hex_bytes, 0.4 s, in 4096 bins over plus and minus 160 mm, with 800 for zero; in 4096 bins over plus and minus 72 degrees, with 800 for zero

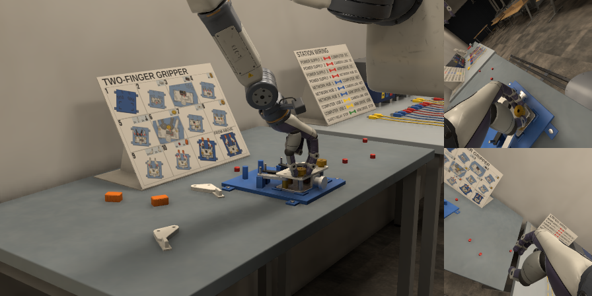R 514 103 1615, 0 100 0, -72 0 69, 33, tips 15 23 124, 24 71 125, 7 70 125, -10 40 66, -21 39 60. L 174 369 1285, 0 100 0, -82 0 -57, 18, tips 15 -30 124, 24 -63 126, 6 -64 125, -10 -43 56, -22 -42 51. Base. Camera 1233, 0 24 97, 100 2 0

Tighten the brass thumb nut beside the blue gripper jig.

800800800800800800A8C800800800800800800800800800800800800800800800800800800800800800CDD80788D82480C79F81E8017B081A800800800800800800800800800
